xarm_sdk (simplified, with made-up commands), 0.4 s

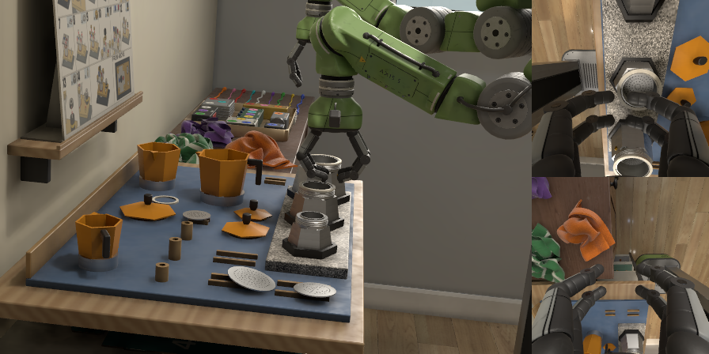R 418 -431 1021, 0 1 -100, -100 -1 0, 45, tips 19 -30 147, 18 31 146, -18 30 147, -18 -30 146. L 345 109 934, -6 2 -100, 100 -1 -6, 15, tips 18 15 131, 18 -15 131, -18 -15 131, -18 15 131. Base. Camera 340 1568 1329, 8 -96 -26, -99 -10 8
right.set_servo_cartesian([417.5, -431.2, 1020.9, 180.0, 0.3, -89.3])
right.set_gripper_position(304)
right.move_thumb(18.7, -30.5, 147.0)
right.move_index(18.4, 30.6, 146.4)
right.move_middle(-18.4, 30.4, 146.7)
right.move_ring(-18.4, -30.0, 146.4)
left.set_servo_cartesian([345.1, 108.7, 934.4, -176.6, -1.3, 89.1])
left.set_gripper_position(101)
left.move_thumb(18.4, 15.4, 131.0)
left.move_index(18.4, -15.5, 131.2)
left.move_middle(-18.4, -15.2, 130.9)
left.move_ring(-18.4, 15.4, 131.2)
base.move(0.0, 0.0, 0.0)

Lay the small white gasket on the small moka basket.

right.set_servo_cartesian([418.0, -431.4, 1020.5, 180.0, 0.3, -89.3])
right.move_index(18.4, 30.4, 146.4)
right.move_middle(-18.4, 30.7, 146.7)
right.move_ring(-18.4, -29.7, 146.4)
left.set_servo_cartesian([433.2, 86.7, 966.7, -176.6, 1.3, 75.5])
left.set_gripper_position(108)
left.move_thumb(18.4, 16.5, 131.0)
left.move_index(18.4, -15.6, 131.1)
left.move_middle(-18.4, -15.1, 130.9)
left.move_ring(-18.4, 15.7, 131.2)
